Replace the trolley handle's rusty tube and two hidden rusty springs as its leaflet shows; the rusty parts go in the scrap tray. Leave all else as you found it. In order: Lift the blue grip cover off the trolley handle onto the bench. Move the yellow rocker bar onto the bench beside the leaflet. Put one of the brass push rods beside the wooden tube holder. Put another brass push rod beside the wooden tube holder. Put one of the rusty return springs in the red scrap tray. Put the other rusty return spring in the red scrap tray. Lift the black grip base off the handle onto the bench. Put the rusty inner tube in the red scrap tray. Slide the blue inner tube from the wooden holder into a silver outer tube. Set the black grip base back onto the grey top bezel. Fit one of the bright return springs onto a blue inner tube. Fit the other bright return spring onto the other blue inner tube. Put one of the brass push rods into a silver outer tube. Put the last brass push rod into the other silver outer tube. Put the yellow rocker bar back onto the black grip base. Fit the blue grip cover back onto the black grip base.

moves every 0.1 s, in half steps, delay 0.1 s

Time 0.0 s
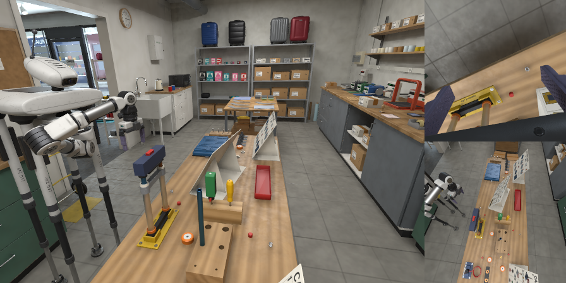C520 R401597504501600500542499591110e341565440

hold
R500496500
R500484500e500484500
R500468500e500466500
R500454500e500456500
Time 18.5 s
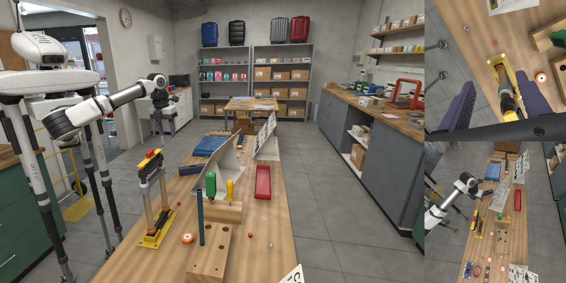C520 R448575479508599507592495462052e374546424

R470492389494484508500e454504472
R472500390492484507500
R473514397493484506500
R480538424496488505500e464516479
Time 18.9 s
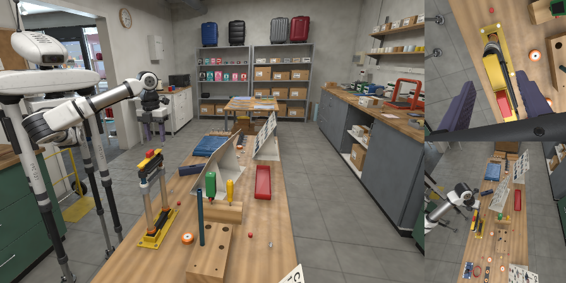C520 R441573455502600503596498474052e363547417

R489558457496494503500e475516484
R497554483
R499540497
R500520500
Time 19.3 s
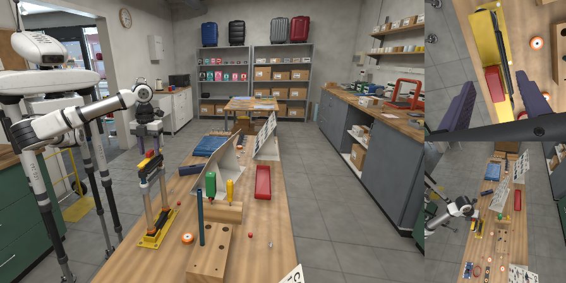C520 R438583444500600500598500479052e357551413

R500506500
hold
hold
R500500500499500502460
R500500500499500502460
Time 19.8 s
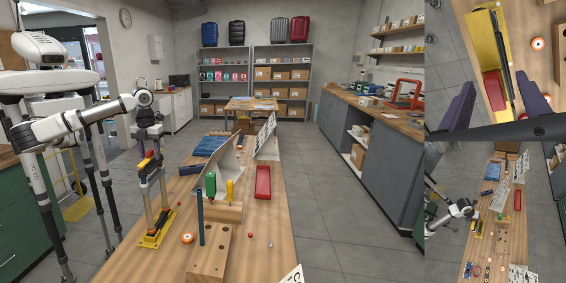C520 R438586444500600500598500479052e357552413

R500500500500500500460
R500500500500500500460
R500500500500500500472
hold
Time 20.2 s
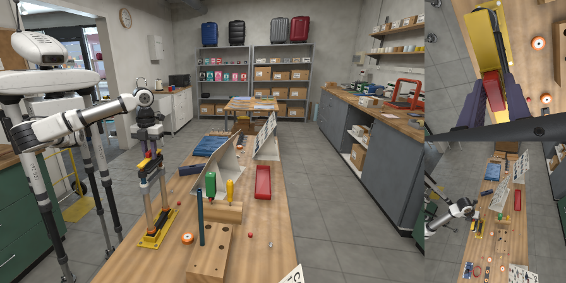C520 R438586444500600500598500479023e357552413

R496490505
R489474515
R480470539
R466484572
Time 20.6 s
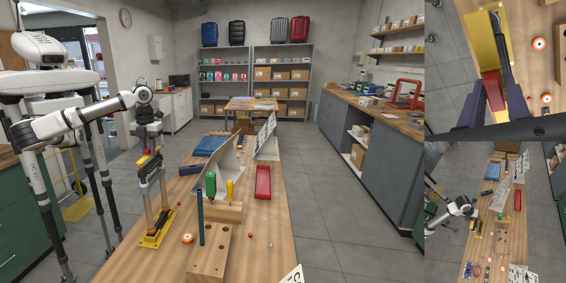C520 R437583447500600500598500479023e357551413

R462504595
R468522602
R479538601
R492550598
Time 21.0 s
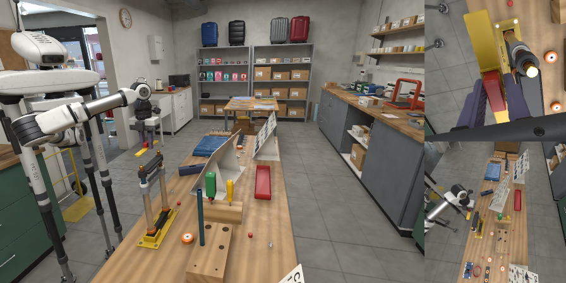C520 R430585467500600499598500479023e358548415

R503558594
R509564590501500498500
R514570584
R520574580
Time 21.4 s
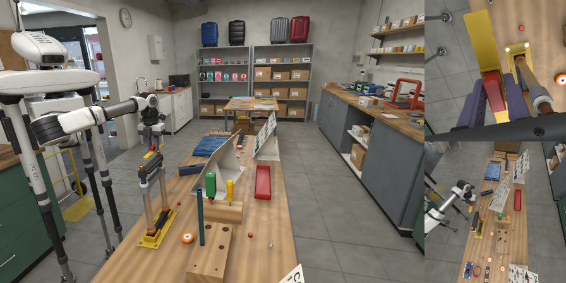C520 R430598486500600499598500479023e369549419

R525578574
R530580569
R533582566
R537584563
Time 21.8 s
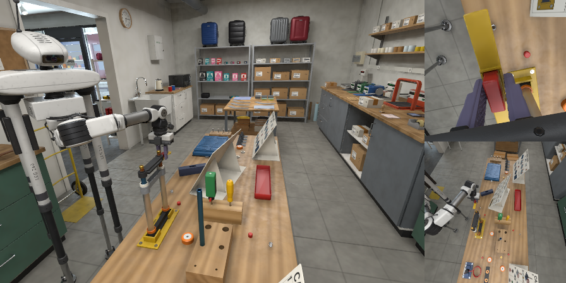C520 R436615502500600500598500479023e383554427

R539584558
R541586554
R544586552
R546588548
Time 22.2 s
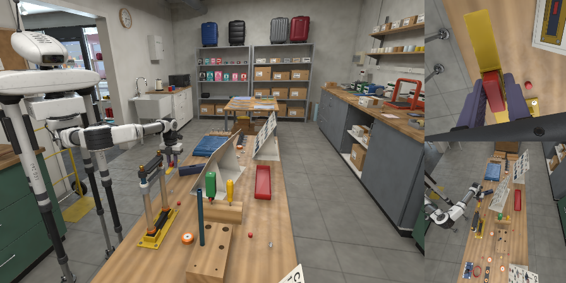C520 R445633515499600500598501479023e396563437

R547588546
R549590543
R547586537
R543578531
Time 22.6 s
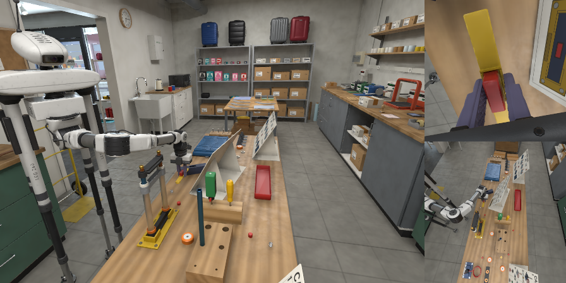C520 R455653525499600500598501479023e406574449

R532564522499500497500
R518546508
R506528501
hold
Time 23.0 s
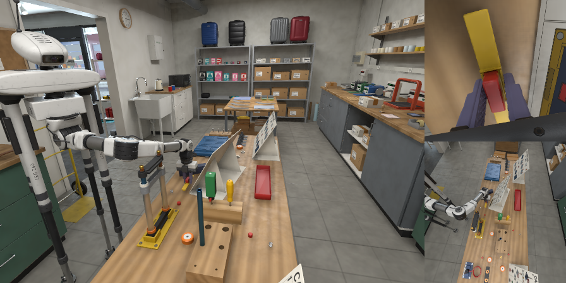C520 R460665529500600500598500478023e411583457

hold
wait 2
R500500500
R500504500
R500510500
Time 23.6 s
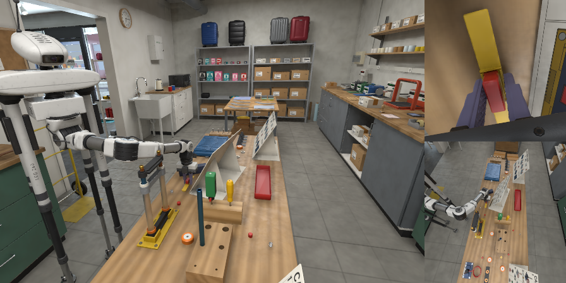C520 R460666529500600500598500478023e411584457

R500512500
R500512500
R500510500
R500512500
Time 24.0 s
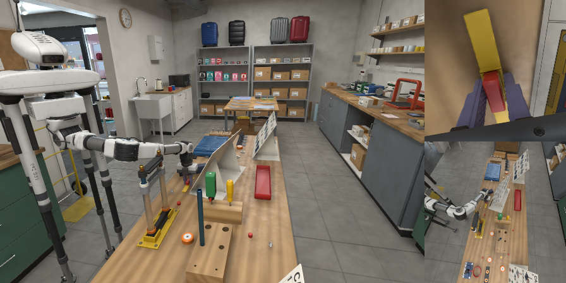C520 R460668529500600500598500478023e411585457

R500500500
hold
hold
R498500499
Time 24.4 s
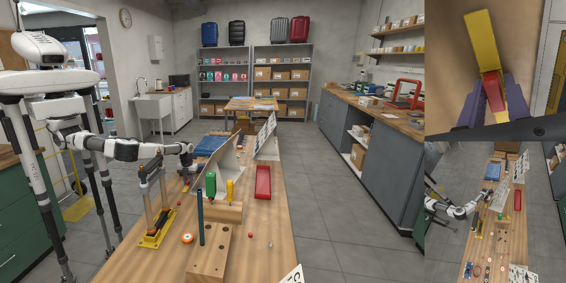C520 R461668529500600500598500479023e411585457

hold
hold
R501500498500500500515
R500500500500500500513
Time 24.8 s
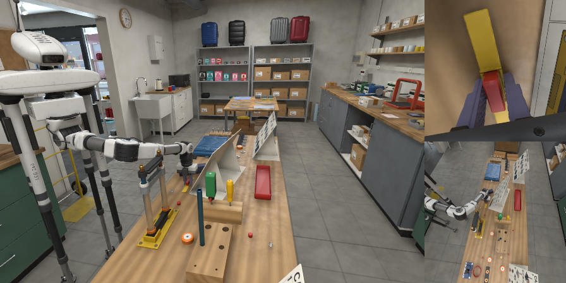C520 R460668529500600500598500479023e411585457

R500500500
hold
hold
hold
R500486500
